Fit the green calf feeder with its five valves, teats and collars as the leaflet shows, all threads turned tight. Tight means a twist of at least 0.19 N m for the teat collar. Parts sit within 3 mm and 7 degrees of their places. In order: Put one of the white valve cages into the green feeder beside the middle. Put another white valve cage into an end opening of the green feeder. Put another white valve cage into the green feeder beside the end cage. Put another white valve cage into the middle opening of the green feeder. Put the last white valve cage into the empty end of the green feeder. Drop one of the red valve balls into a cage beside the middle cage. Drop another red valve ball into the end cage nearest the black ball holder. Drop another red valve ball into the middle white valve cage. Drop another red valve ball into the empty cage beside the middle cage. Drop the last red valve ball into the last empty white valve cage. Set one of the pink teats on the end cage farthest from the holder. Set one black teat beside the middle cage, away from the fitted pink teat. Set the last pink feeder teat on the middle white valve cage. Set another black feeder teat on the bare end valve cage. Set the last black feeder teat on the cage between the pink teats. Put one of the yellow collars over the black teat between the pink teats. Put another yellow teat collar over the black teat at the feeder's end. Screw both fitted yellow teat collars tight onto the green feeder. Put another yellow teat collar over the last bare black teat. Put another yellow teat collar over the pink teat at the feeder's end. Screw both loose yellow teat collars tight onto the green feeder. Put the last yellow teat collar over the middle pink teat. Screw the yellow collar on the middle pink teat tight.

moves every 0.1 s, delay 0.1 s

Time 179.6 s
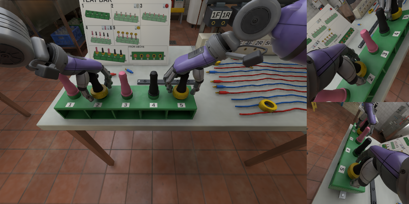C550 R523568318500600500401500512057t515511625i523583625m506582625r490541566e605518274 L455569318499600499459499409056t515489625i524418625m506418625r490460566e382517255 E500550

R500500500500444500500 L500500501501443500500
R499501499500442500500e458506532 L500500501501443500500e537485544
R499501499500441500500 L500500501500441500500
R500500500500441499500e452499527 L499500500500441501500e547483541
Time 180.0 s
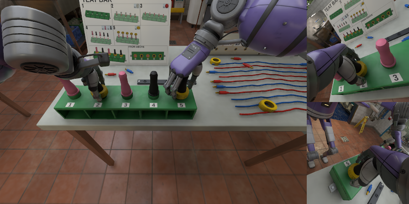C550 R522568318499600499421499439057t515511625i523583625m506582625r490541566e592523286 L455568318501600500534500406056t515489625i524418625m506418625r490460566e392512269 E500550

R500500500501441499500e453494522 L500500499499441501500e547477533
R500500500501441499500e456480516 L499500499499442501500e547471524
R500500500501449499500e464473510 L499499499500449501500e537477516
R501499501501471498500 L500498500500470501500
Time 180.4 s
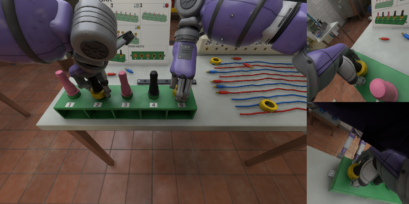C550 R522568318499600499491499400057t515511625i523583625m506582625r490541566e574520295 L455568318501600500592499461056t515489625i524418625m506418625r490460566e410504282 E500550

hold
R501500500501499499500
hold
hold
